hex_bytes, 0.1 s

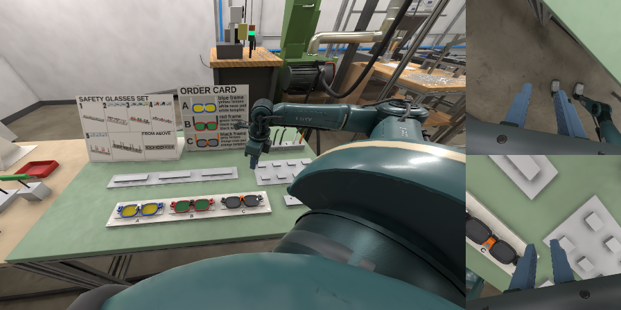R 80 415 413, -2 100 0, 43 1 90, 20. L -525 393 43, 0 100 1, 82 0 57, 32. Base. Head -40 42. Camera 525, 0 67 74, 100 0 0

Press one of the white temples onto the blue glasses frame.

8118A07C58008008D9D1D800800800800800800B4A800800800800800
